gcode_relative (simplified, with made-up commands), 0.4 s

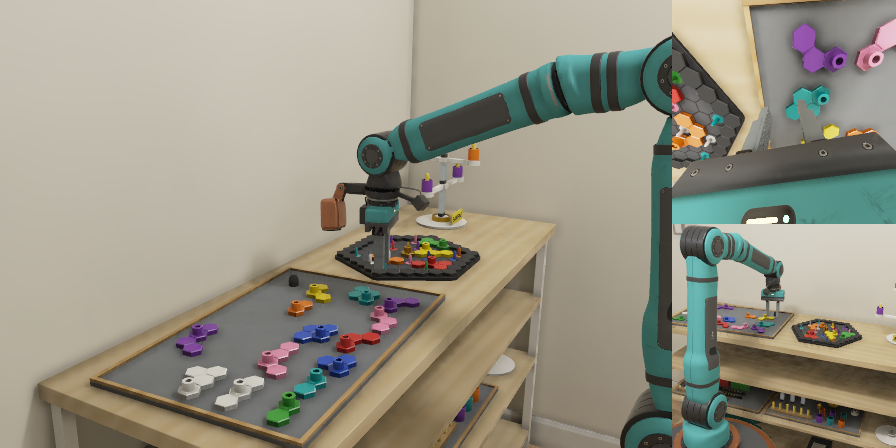R 585 -232 82, 0 -1 -100, 10 99 -1, 36. Camera 433 1058 511, 18 -95 -26, -98 -19 0

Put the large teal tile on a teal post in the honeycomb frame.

G91 G1 X15.8 Y45.3 Z-10.4
